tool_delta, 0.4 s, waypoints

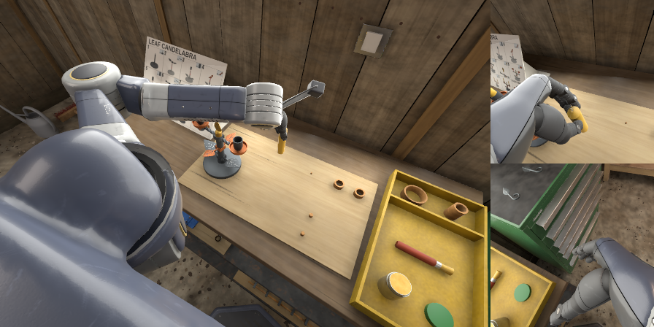R 474 483 -150, -2 72 69, 88 34 -33, 96, tips 15 -12 123, 21 106 124, 4 106 125, -13 107 122, -28 104 102. L 101 435 455, 38 92 7, 19 0 -98, 15, tips 14 -31 124, 23 -61 125, 6 -61 125, -10 -43 55, -22 -42 51. Base. Head 41 51. Camera 688, 0 78 62, 100 0 0

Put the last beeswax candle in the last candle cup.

R500500500 L437467434507500482485t501487496i499507498m500506497r500501500l501501501 E500500
